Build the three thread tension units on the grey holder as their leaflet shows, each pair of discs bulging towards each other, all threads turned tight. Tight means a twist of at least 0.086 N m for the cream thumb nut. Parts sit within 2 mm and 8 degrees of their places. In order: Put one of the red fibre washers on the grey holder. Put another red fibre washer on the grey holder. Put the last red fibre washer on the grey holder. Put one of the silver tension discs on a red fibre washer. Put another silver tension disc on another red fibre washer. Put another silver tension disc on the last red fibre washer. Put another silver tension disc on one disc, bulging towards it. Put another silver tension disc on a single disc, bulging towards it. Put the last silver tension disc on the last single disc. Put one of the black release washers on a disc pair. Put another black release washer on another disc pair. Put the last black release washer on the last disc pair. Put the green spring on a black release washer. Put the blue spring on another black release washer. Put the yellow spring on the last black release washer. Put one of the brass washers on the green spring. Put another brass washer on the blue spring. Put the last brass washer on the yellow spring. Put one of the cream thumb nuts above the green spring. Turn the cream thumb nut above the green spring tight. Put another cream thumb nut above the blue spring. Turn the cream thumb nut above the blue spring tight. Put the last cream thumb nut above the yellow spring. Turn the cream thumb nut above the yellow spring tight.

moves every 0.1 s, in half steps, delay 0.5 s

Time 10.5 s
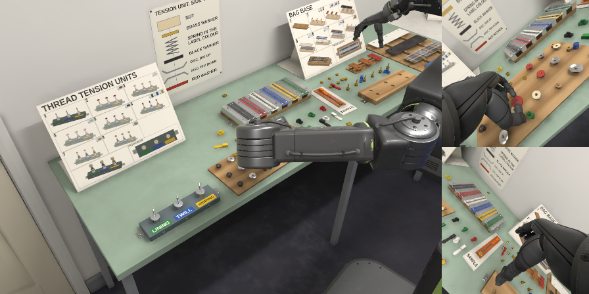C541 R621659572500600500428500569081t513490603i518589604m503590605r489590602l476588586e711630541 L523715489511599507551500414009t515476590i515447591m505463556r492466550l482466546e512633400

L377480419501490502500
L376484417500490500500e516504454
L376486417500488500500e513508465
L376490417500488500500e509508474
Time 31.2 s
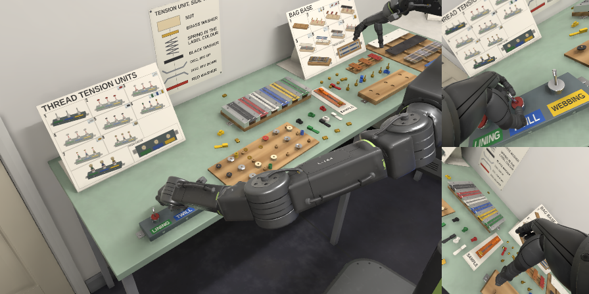C541 R621659572500600500428500569081t513490603i518589604m503590605r489590602l476588586e711630541 L456721446518597518566501425016t514481591i514441592m505464559r492466552l482467546e517647382

L532412531500502500500
L559428560498504501500e502458485
L585456588498506501500e493466506
L601478604497508503500
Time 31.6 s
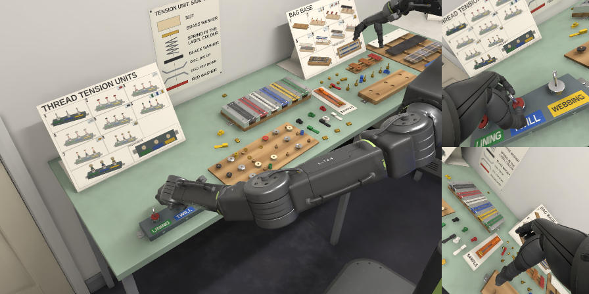C541 R621659572500600500428500569081t513490603i518589604m503590605r489590602l476588586e711630541 L456719446518597517566501425016t514480591i514440592m505464562r492466555l483468549e518645380

L607496611497510503500
L610504614497512505500
L609512612497512505500
L610516614499512504500e481496572
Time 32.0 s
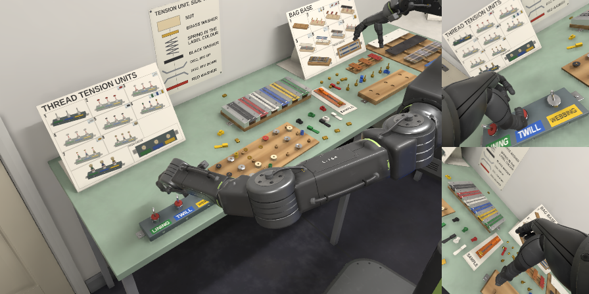C541 R621659572500600500428500569081t513490603i518589604m503590605r489590602l476588586e711630541 L461707451517597517566501425018t514482591i514440592m505464562r492466555l482468549e518639377

L609524612499512502500e483504580
L609526612499512502500e485510592
L609528612497512503500
L609528612497512505500
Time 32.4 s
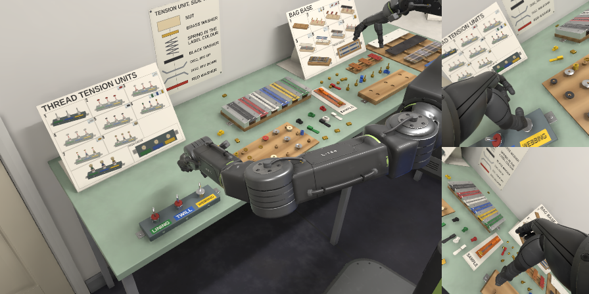C541 R621659572500600500428500569081t513490603i518589604m503590605r489590602l476588586e711630541 L476706468516598514562501421018t514482591i514440592m505464562r492466555l482468549e516637383

L608528610497510505500
L609528612497510505500
L608530610497510505500e515534616
L607530611497512505500e523530623
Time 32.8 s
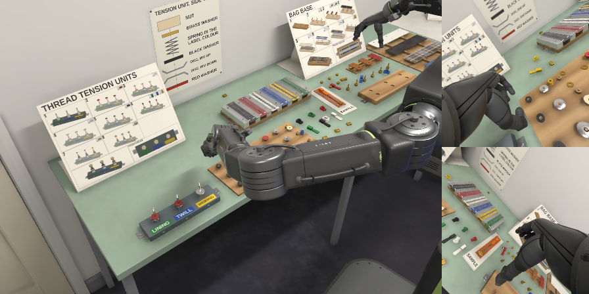C541 R621659572500600500428500569081t513490603i518589604m503590605r489590602l476588586e711630541 L493709486515598511557501418018t514482591i514440592m505464562r492466555l482468549e513638396

L601526604499510504500
L591524595499508502500
L575518574
L555512553
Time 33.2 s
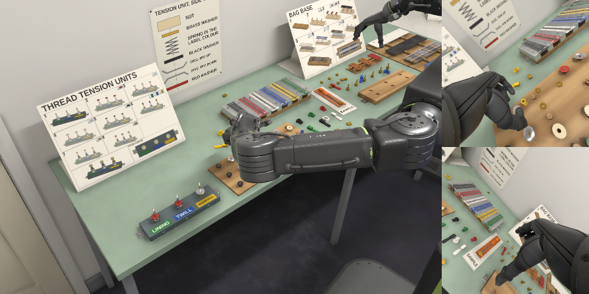C541 R621659572500600500428500569081t513490603i518589604m503590605r489590602l476588586e711630541 L509714504513599508552500414018t514482591i514440592m505464562r492466555l482468549e513643412

L533508528
L516502512
hold
hold
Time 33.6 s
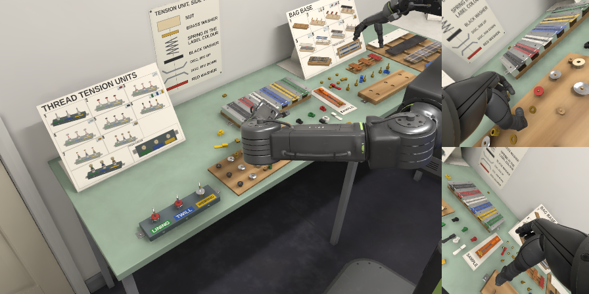C541 R621659572500600500428500569081t513490603i518589604m503590605r489590602l476588586e711630541 L524719520512599506547499412018t514482591i514440592m505464562r492466555l482468549e517647429

hold
hold
hold
L499500496
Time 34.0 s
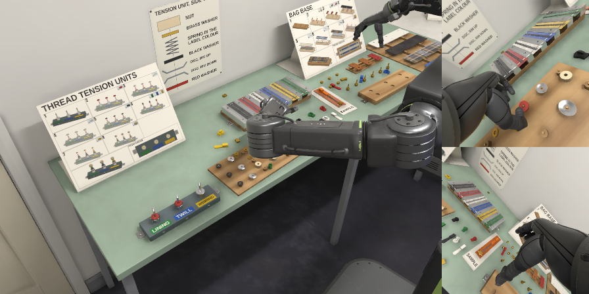C541 R621659572500600500428500569081t513490603i518589604m503590605r489590602l476588586e711630541 L529720526512599506547499412018t514482591i514440592m505464562r492466555l482468549e519649433

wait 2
L499506496
L499514496
L498528494
L496536495
L496536495
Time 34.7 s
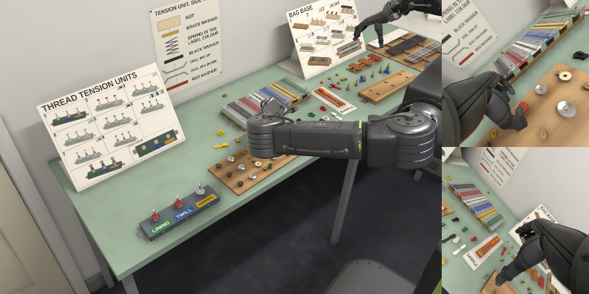C541 R621659572500600500428500569081t513490603i518589604m503590605r489590602l476588586e711630541 L529720526512599506547500412018t514482591i514440592m505464562r492466555l482468549e519649433

L496530495
L499520496e505508505
Le504502505
hold
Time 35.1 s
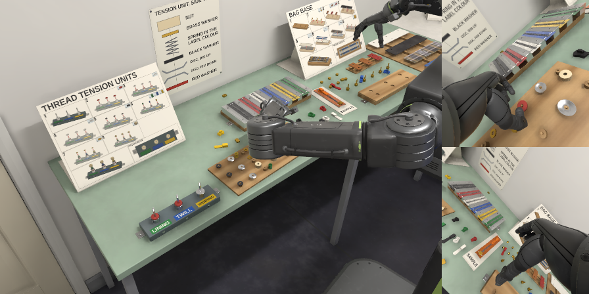C541 R621659572500600500428500569081t513490603i518589604m503590605r489590602l476588586e711630541 L529723525512599506547500412018t514482591i514440592m505464562r492466555l482468549e520651433

Lt500497500i500504500
Lt501495500i501506500
hold
Li501506500
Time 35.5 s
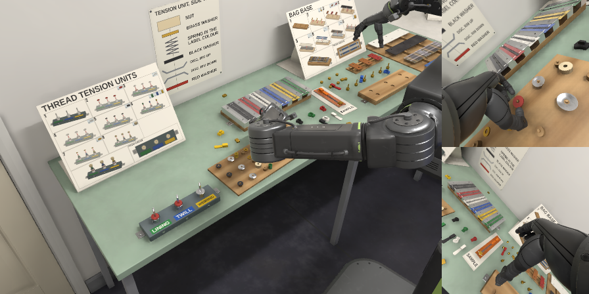C541 R621659572500600500428500569081t513490603i518589604m503590605r489590602l476588586e711629541 L528727525512599506547500412018t514482591i514440592m505464562r492466555l482468549e521653434

Lt500498500i500506500
Lt500499500i500502500
Lt499500499i500502498
Lt500498498i501503497m500500497r500500498l500499498
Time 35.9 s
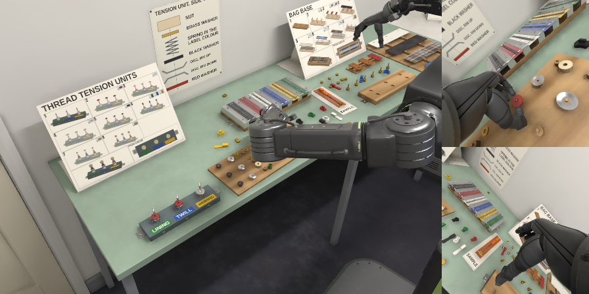C541 R621659572500600500428500569081t513490603i518589604m503590605r489590602l476588586e711629541 L528728525512599506547500412013t514479591i515444592m505464562r492466555l482468549e521653434

Lt500497498i501505498l500500498
Lt501496499r500500497
Lt500497499m500500497l500500498
Lr500500498
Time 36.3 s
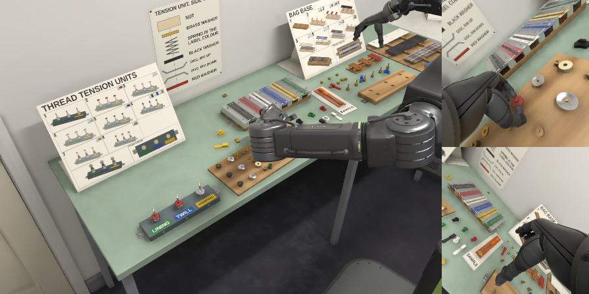C541 R621659572500600500428500569081t513490603i518589604m503590605r489590602l476588586e711629541 L528728525512599506547500412010t514478591i515447593m505464562r492466555l482468549e521653434

Lm500500497r500500498
hold
hold
L499500498r499499499l500499499
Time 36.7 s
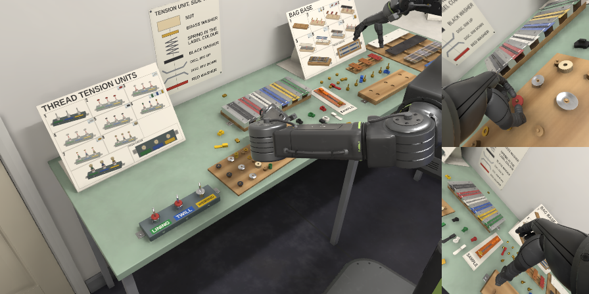C541 R621659572500600500428500569081t513490603i518589604m503590605r489590602l476588586e711629541 L528728525512599506547500412009t515477590i515448592m505464559r492466553l482467548e521653434

hold
L498496499
L499494498
L499492498
L499486498
L499476496
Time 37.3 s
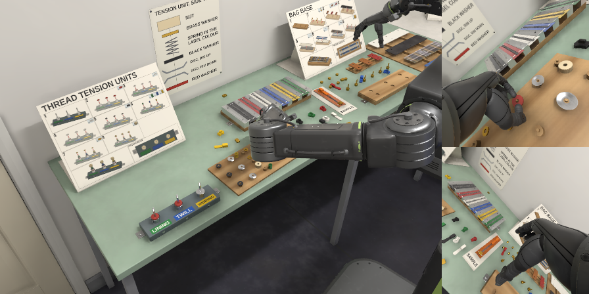C541 R621659572500600500428500569081t513490603i518589604m503590605r489590602l476588586e711629541 L528727525512599506547500412009t515477591i515448592m505463556r491466550l482466545e521653434

L496464493
L486456479
L468452461500496500500
L448456434500494500500e470466432
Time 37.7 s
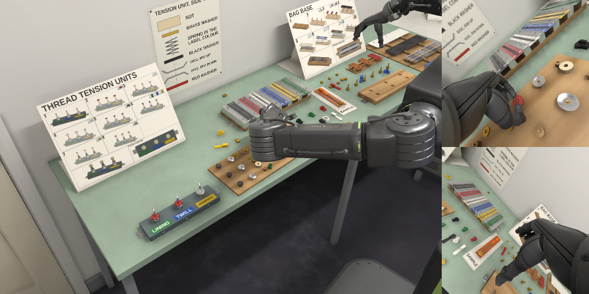C541 R621659572500600500428500569081t513490603i518589604m503590605r489590602l476588586e711629541 L528727525512599506547500412009t515477591i515448592m505463556r491465550l482466545e521652434

L427464411500490500500e468464416
L413472392500488500500e470464401
L404476384500488500500
L401478380500488500500
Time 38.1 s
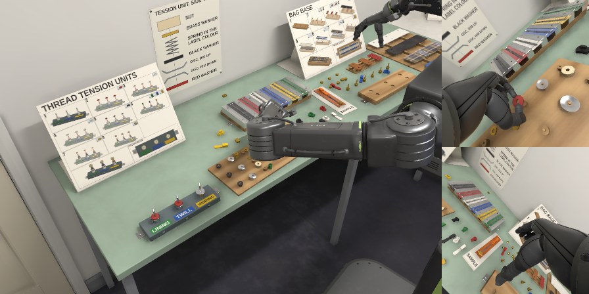C541 R621659572500600500428500569081t513490603i518589604m503590605r489590602l476588586e711629541 L526721523511599506547500412009t515477591i515448592m505463556r491465550l482466545e518649431

L401478379500488500500
L400478377500488500500
L400478377500486500500e502468398
L400478377500486500500e507468402
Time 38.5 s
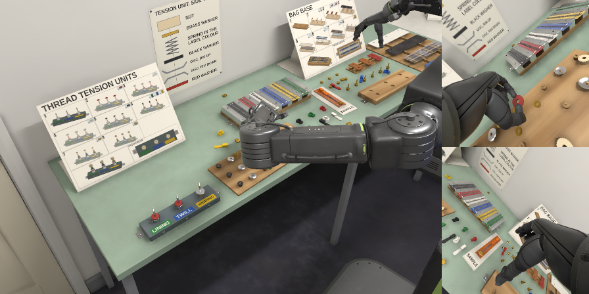C541 R621659572500600500428500569081t513490603i518589604m503590605r489590602l476588586e711629541 L514716509511599507552500415009t515477591i515448592m505463556r491465550l482466545e514644416

L401476379500486500500e513472407
L401478379
L401480380500492500500
L407486387
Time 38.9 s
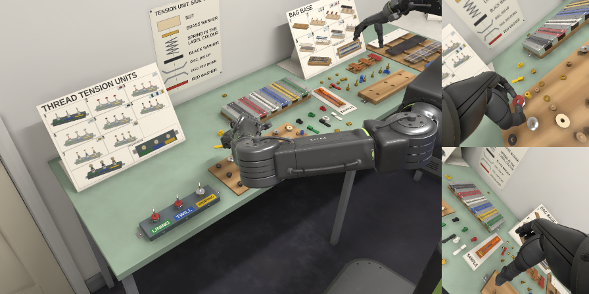C541 R621659572500600500428500569081t513490603i518589604m503590605r489590602l476588586e711629541 L499713490510599508557501418009t515477591i515448592m505463556r491465550l482466545e513640398

L415492399500496500500
L437504424
L459516449
L480516473
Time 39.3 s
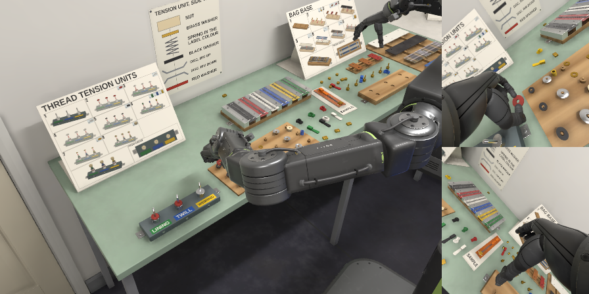C541 R621659572500600500428500569081t513490603i518589604m503590605r489590602l476588586e711629541 L484709472510599509562500422009t515477591i515448592m505463556r491465550l482466545e515636384

L492512486498500501500
L498504494
hold
hold
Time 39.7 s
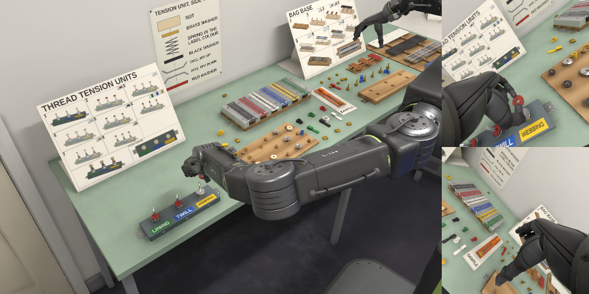C541 R621659572500600500428500569081t513490603i518589604m503590605r489590602l476588586e711629541 L473709458510599509563501423009t515477591i515448592m505463556r491465550l482466545e518636377

hold
hold
hold
L502498501
hold
